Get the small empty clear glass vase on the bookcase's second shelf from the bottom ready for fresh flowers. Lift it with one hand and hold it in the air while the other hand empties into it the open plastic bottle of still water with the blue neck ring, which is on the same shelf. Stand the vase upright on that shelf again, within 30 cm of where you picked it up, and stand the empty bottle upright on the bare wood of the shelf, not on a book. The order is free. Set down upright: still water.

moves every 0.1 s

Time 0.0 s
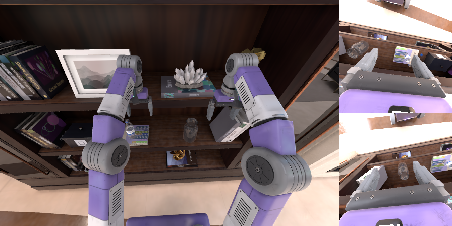C542 R557596347500600500400500494094e560571280 L466601358500600500400500495094e457581294

hold
R500508501501500500500 L496507502
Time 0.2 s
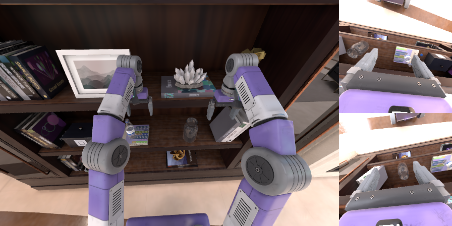C542 R557597348500600500400500494094e560571280 L465601358500600500400500495094e457581294

R500521504502501500500 L490518505
R500535509504501500500 L483531508501500500500
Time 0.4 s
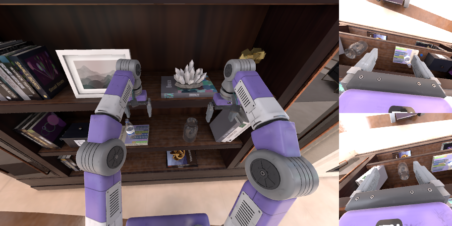C542 R557602349500600502400500495094e561570278 L463606359500600500400500495094e455580293

R499545513507501500500 L478540512503501500500
R498550517510501501500 L475546514505501500500
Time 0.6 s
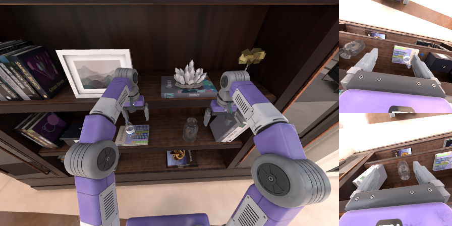C542 R557613352500600508400500496094e563569275 L458616362500600503400500495094e451578290

R496551521512500501500 L474547515508501500500
R495551524514500501500 L474547515511501500500
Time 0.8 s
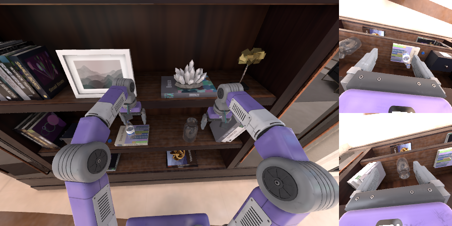C542 R556624357499599516400500496094e565569273 L452626365500600509400500496094e446576287

R494551526516499501500 L474547516513501500500
R494549528518498501500 L474547517515501501500
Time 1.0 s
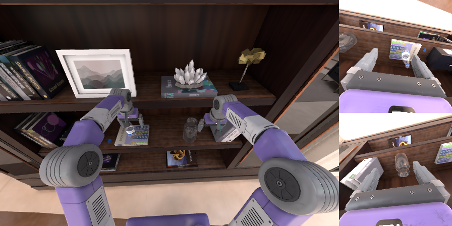C542 R555635362498596528400500495094e566569272 L447636369500598518400500497094e442575284

R494546529519497501500 L475547517518501501500
R495543528520496501500 L476545517520502500500
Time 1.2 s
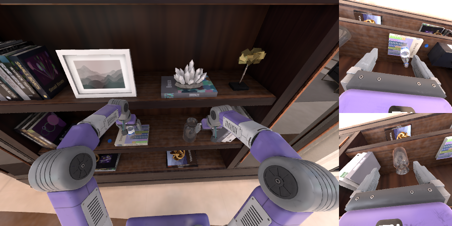C542 R554644368497591541400500493094e566569273 L441646372499595531400500498094e439574281

R495539527520495502500 L477541516520502500500
R496535526520495502500 L479537515520501500500
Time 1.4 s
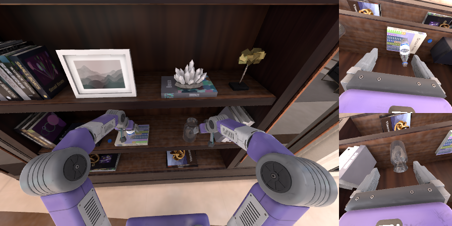C542 R553652374494585553401500489094e566570275 L437655375500590544400500499094e436574280

R497532525519495502500 L482534515520501500500
R498529524519494503500 L483532514520501500500
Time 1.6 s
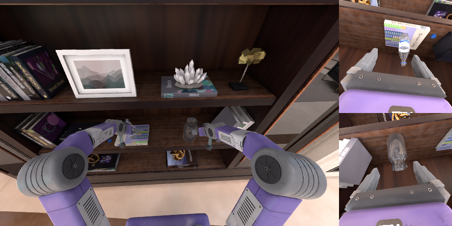C542 R552659379490577564401500485094e566572279 L433662378500582557400500500094e434575280

R499526522519493503500 L484529514520501500500
R500524520519493503500 L486527513521501500500
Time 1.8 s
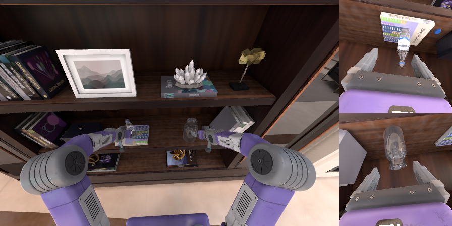C542 R551665383485567573402500480094e567574284 L430668381500573568400500500094e432577282

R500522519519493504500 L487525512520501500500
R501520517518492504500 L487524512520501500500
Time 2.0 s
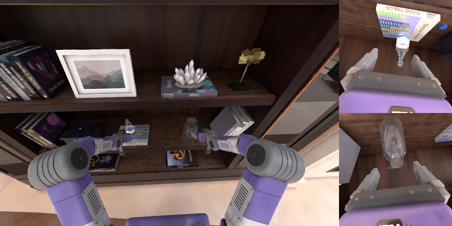C542 R551668386481559579403500476094e569579289 L428672383501565576400500501094e431580286

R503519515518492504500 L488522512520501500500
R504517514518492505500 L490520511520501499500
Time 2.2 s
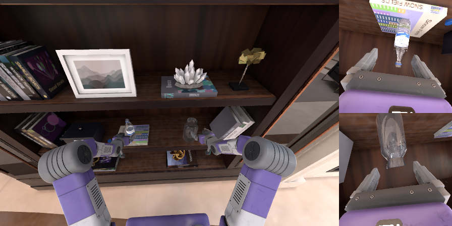C542 R552673390472545585405500469094e572584295 L424678386501551586400500502094e428585291

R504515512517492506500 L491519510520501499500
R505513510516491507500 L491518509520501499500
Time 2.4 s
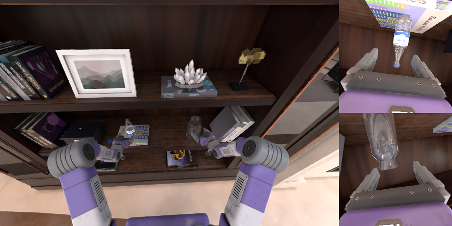C542 R553676392465533588407500463094e576591301 L422682388502538592400500503094e426592297

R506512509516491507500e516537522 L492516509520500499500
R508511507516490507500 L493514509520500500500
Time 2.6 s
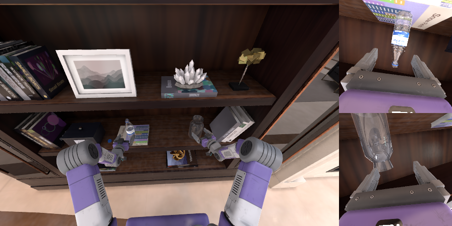C542 R554678394460524588409500459094e580599305 L421685389503528596400500503094e423601302

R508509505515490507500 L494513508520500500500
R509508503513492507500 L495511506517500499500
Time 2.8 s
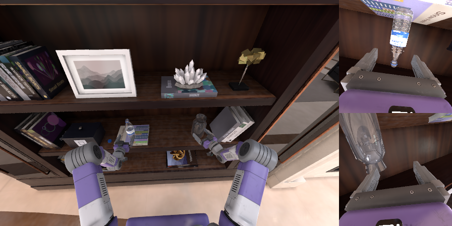C542 R556680395452512587412500452094e583607308 L420688391503514599400500503094e421610306

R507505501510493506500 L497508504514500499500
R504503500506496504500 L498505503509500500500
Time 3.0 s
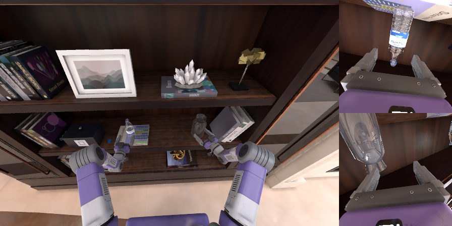C542 R557681395447503585415500447094e586614310 L419690392503503600400500503094e419617309

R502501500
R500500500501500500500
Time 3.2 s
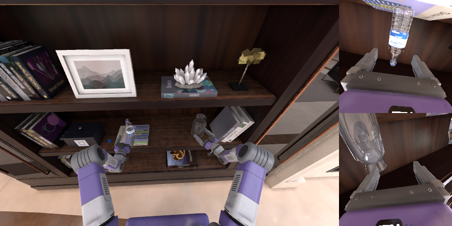C542 R558682395446500584416500446094e586616311 L419691392503500600400500503094e419620309

hold
hold
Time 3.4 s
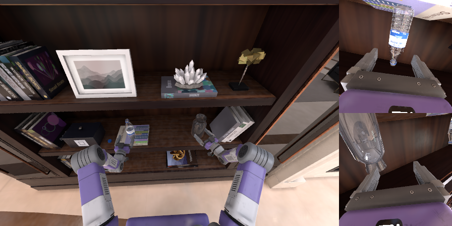C542 R558682395446500584416500446094e586616311 L419691392503500600400500503094e419620310

R504500505500502500500 L500499504
R509499510500506500500 L499499511
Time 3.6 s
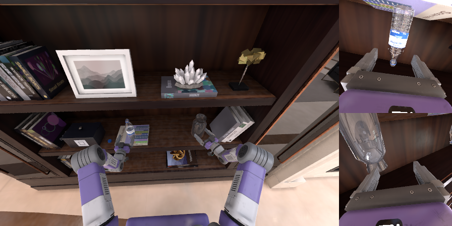C542 R559682397448500585415500448094e586616311 L419690394503500600400500503094e419620310

R514499518500511500500 L499499518
R517499526500514500500 L498499523
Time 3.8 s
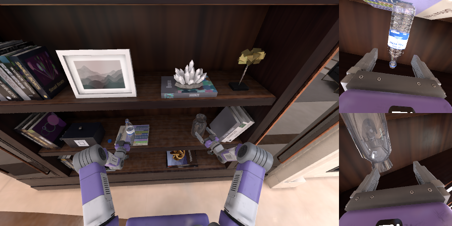C542 R562682401456500590410500456094e586616311 L418690398503500600400500503094e420621310

R515499534500514500500 L499499527
R511500539499513500500 L500500530
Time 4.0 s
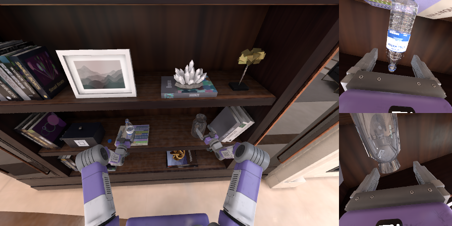C542 R565681409465500594406500465094e585618313 L418690404503500600400500503094e421623312

R505500542499510500500 L500500530
R500500542500507500500 L500500529
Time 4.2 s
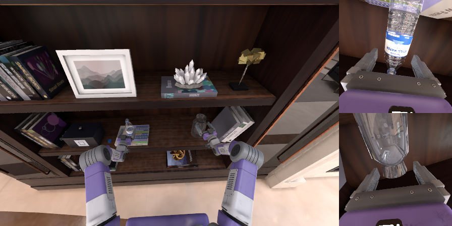C542 R566681415470500595405500470094e582621315 L418690409503500600400500503094e422625313

R496499539500504500500 L501500526
R494500535 L501500522
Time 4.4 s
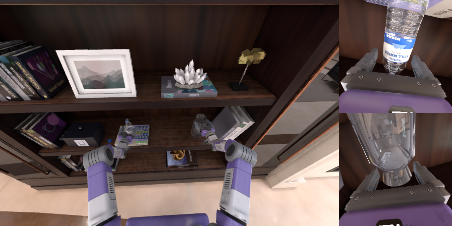C542 R565681426473500596404500473094e579625318 L418690416503500600400500503094e424628314

R494499528 L501500517
R495500520 L500500513
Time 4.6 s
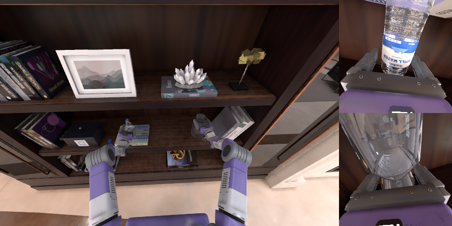C542 R564681431473500596404500473094e576629320 L418690419503500600400500503094e425631315

R497500512 L500500507
R498500505
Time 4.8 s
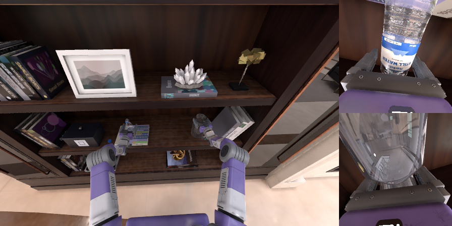C542 R563681433473500596404500473094e575631321 L418690421503500600400500503094e425632315

L500500500
R500500500500501500460 L500500500500500500466
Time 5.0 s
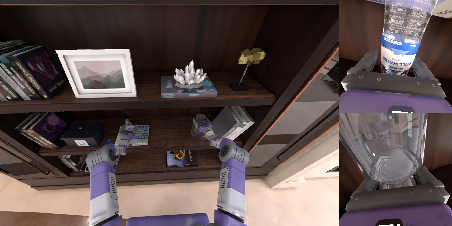C542 R563681434473500596404500473094e575631321 L418690421503500600400500503094e425632316

R500500500500500500460
R499500500500500500460
